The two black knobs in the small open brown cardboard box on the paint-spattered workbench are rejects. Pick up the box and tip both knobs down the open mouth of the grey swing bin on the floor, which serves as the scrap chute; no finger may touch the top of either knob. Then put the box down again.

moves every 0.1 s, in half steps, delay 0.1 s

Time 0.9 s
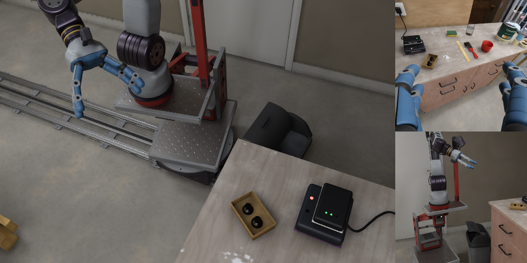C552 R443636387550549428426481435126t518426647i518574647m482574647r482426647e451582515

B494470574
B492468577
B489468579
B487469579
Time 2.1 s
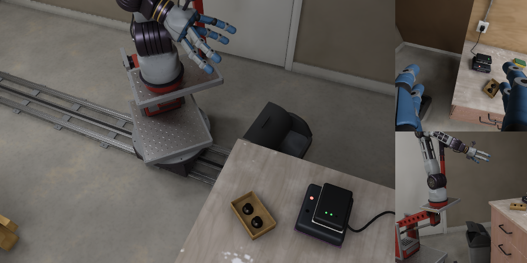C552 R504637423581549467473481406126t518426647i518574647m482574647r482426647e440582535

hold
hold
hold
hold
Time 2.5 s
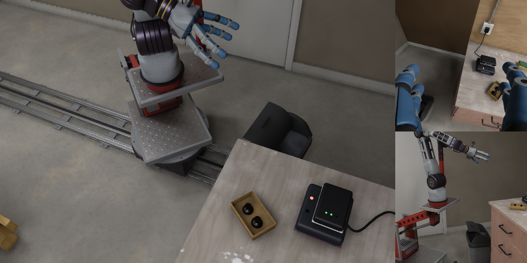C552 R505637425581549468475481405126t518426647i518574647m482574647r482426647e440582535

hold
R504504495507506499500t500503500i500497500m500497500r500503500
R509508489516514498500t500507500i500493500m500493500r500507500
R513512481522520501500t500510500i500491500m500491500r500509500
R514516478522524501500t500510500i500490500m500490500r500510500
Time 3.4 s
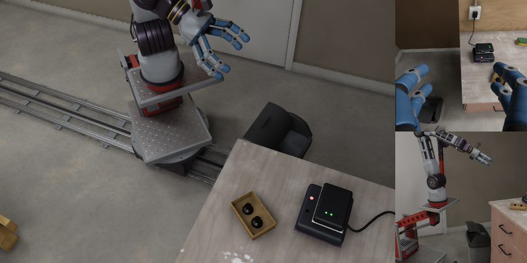C552 R510642416570558459449500414100t518443647i518559647m482559647r482441647e436580528

R520540454502536505500t500505501i500483501m500483501r500517501
R520550450498536504500t500497500i500500499m500500499r500500499
R522556449496536500500t500501499i500501499m500501499r500499499
R523562447495536496500t500500499
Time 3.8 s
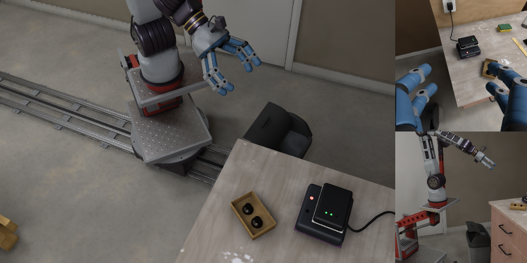C552 R514651405555560442428499431092t518444647i518552647m482552647r482448647e437578516

R519568447495536496500
R514572447495534496500
R508576447493532497500
R502580440491528496500
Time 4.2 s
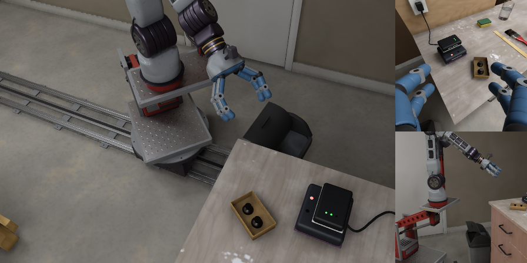C552 R518664395542557430414500449094t518445647i518555646m482555646r482445646e444577503

R498580434492520499500
R496576430496510500500
R491570426498502499500
R489568421501496498500
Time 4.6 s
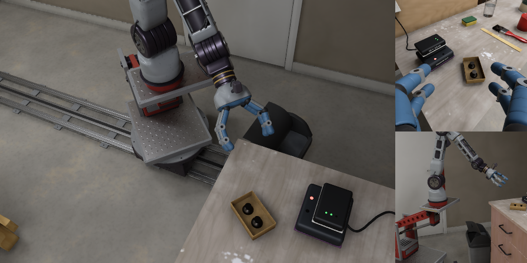C552 R517683379532553421408499462094t518445647i518555646m482555646r482445646e461581478

R484560421503490499500
R480552426504486502500
R480542437505488502500
R484534447505490502500
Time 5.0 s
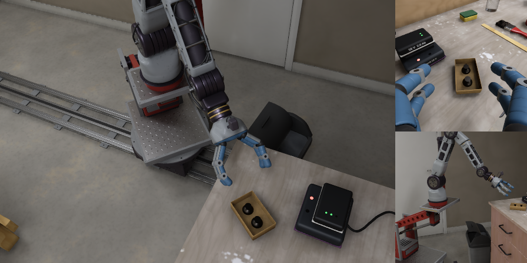C552 R514696362537555425411500455094t518445647i518555646m482555646r482445646e465588460

R491518470
R496506489
hold
hold
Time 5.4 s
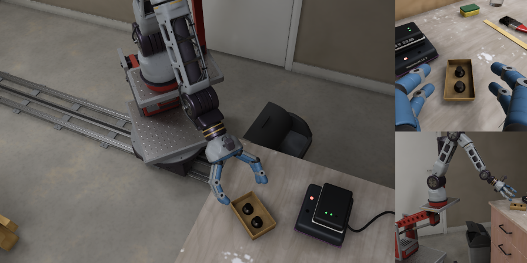C552 R512699356539557428412500452094t518445647i518555646m482555646r482445646e464590456

R513512486
R524528469
R528544462
R523548467
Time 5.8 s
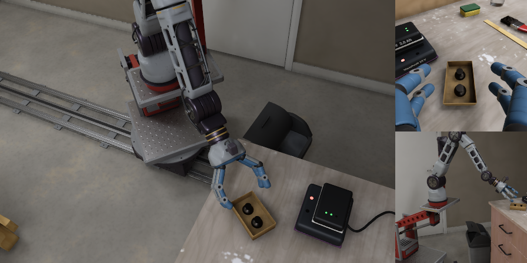C552 R515703352539557428412500452094t518445647i518555646m482555646r482445646e468594449

R518552475
R511546485t500505500i500498500m500498500r500502500
R506536492t500508500i500494500m500494500r500506500
R502526496t500511500i500491500m500491500r500509500
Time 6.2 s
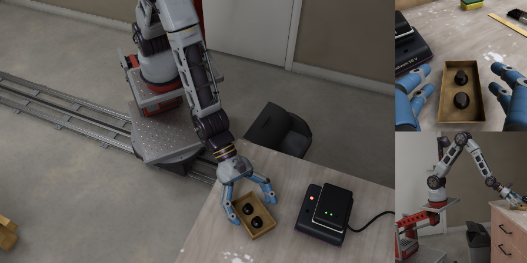C552 R519714347539557428412500452090t518448647i518554646m482554646r482446646e472601441

R500514500t500509500i500489500m500489500r500511500
Ri500489500m500489500r500511500
Rt500504500i500495500m500495500r500505500
Rt500495500i500499500m500499500r500501500
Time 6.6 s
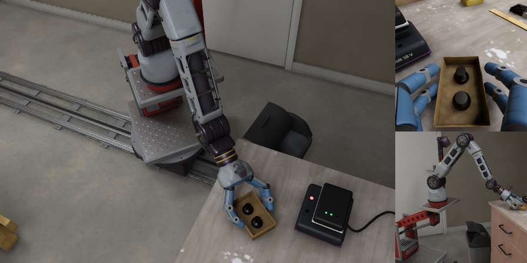C552 R519716347539557427412500452068t518458647i518542646m482543646r482457646e473602440

Rt500496500i500495500m500494500r500506500
Rt500501500i500489499m500487499r500513499
Rt500508500i500484498m500481498r500519498
hold
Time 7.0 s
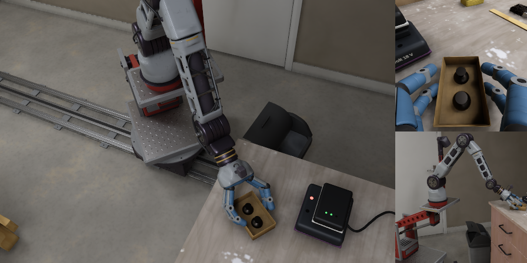C552 R519716347539557427412500452061t518457647i518534646m482542647r482458647e473602440

R500498500
R500490500t500499500i500512502m500498500r500502500
R501480503r500503500
R502466510500498500500t500499500m500497500
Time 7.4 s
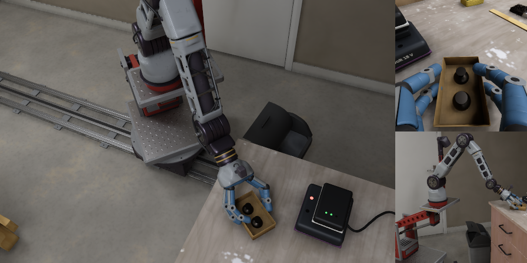C552 R519715347539557427412500452054t518461647i518532646m482542647r482458647e472600441

R506456522r500505500
R510450542502496501500m500495500
R516450557502492501500m500494500r500506500
R517454562502492501500
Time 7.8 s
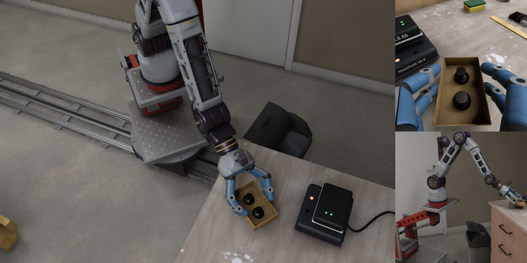C552 R520705354541557429413500450062t518461647i518539647m482542647r482458647e469593452

R513462554502494501500m500493499r500507499
R508478532502496501500m500492499
Rr500508499
Rm500492499
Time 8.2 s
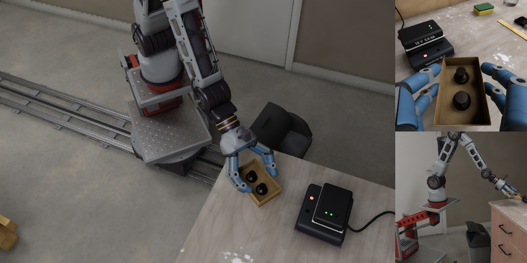C552 R523699363543558431415500447062t518461647i518539647m482542647r482458647e468589459

Rm500491499r500509499
R501498503
R508484526500496500500m500490499r500510499
R517470551502492501500
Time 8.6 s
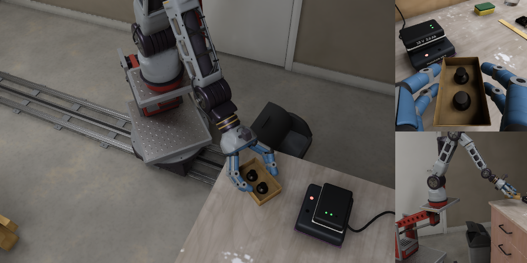C552 R524698365544558432416500446062t518461647i518539647m482542647r482458647e467588461

R524462574502488501500r500511499
R534464587502486501500m500489499
R539472596502484501500
R543482597502482501500m500488499r500512499
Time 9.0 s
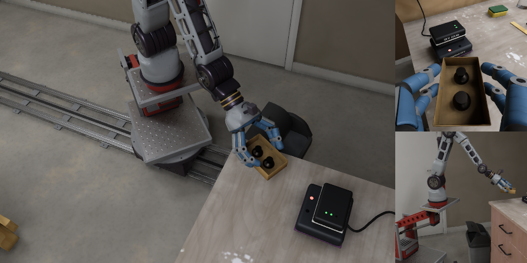C552 R529691381549559436421500439062t518461647i518539647m482542647r482458647e465583471

R544496598501478503500
R544508598501476503500m500487499r500513499
R545524596502476501500
R545536592504476502500
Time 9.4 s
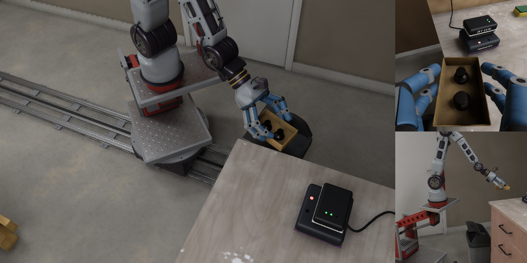C552 R540692405559560446433499426062t518461647i518539647m482541647r482459647e463580482

R543548587504476502500m500486499r500514499
R537556584503476503500
R533566578504478506500
R531572575508478508500m500485498r500515498
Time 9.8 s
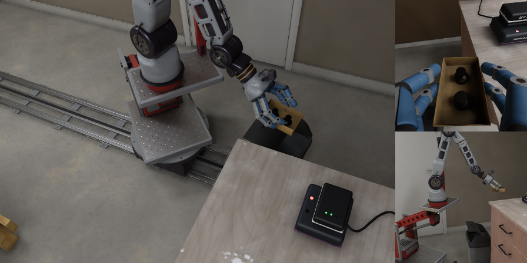C552 R549704423565563458446499416062t518461647i518539647m482541647r482459647e471583480

R526578570509478510500
R521582566508478512500r500516498
R518586564507480514500m500484498
R516586564506482516500
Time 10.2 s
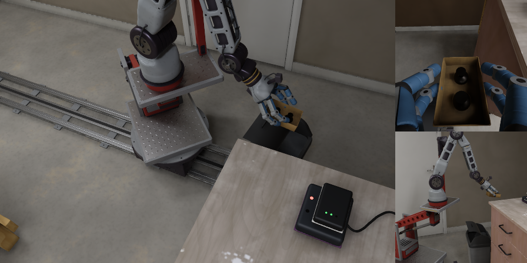C552 R554722438564571472460500408062t518461647i518539647m482541647r482459647e486589475

R513586560507482518500r500517498
R510590557509482519500m500483498
R506592557508482521500
R504592556507482523500m500483497r500518497
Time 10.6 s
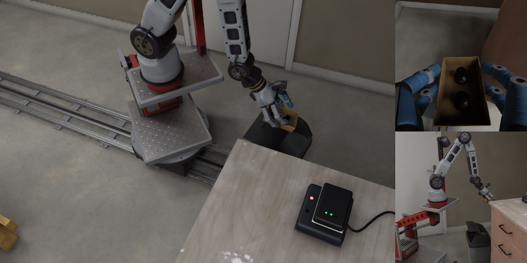C552 R556742452556581484472500404062t518461647i518539647m482541647r482459647e502599472

R504590556507482523500m500482497
R503592554507482525500
R501594553504480526500r500519497
R502594551503480528500m500481497
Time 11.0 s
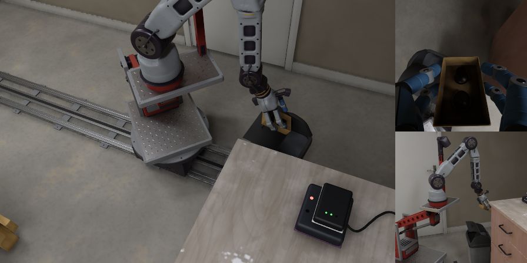C552 R557763464542591494486500401062t518461647i518539647m482541647r482459647e518612472

R503590547501480529500
R506584542500478526500r500520497
R506570536499480522500
R506552527499484517500m500480497
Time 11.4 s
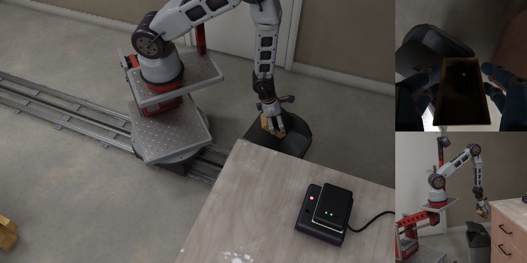C552 R557782473524597499501498400062t518461647i518539647m482541647r482459647e531627477

R503526514500492511500
R501508503r500521497
Rm500479496r500521496
hold
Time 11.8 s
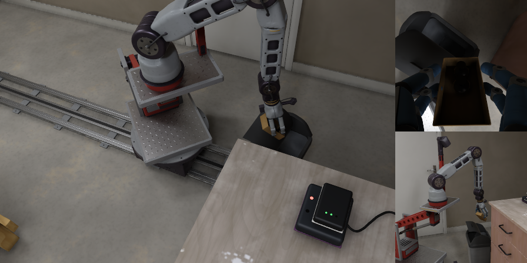C552 R557785475520598499505498400062t518461647i518539647m482541647r482459647e534630478

Rr500522496
hold
R500510511501498503500m500478496
R502528531500496509500
R506546542500492515500r500523496
